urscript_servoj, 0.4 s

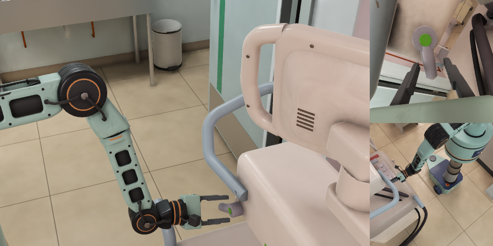R joints 85 81 -14 90 8 -71 -115, -52 -736 944, -11 -98 -14, -60 18 -78, 50. Torso joints 339. Camera -856 -324 1842, 78 -28 -57, -35 -94 -1
servoj([1.4811, 1.4205, -0.2487, 1.5661, 0.1336, -1.2383, -2.0150])
rq_move(97)
set_torso([0.339])

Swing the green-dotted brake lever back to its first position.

servoj([1.4779, 1.4022, -0.2447, 1.6193, 0.1294, -1.2694, -1.9986])
rq_move(33)
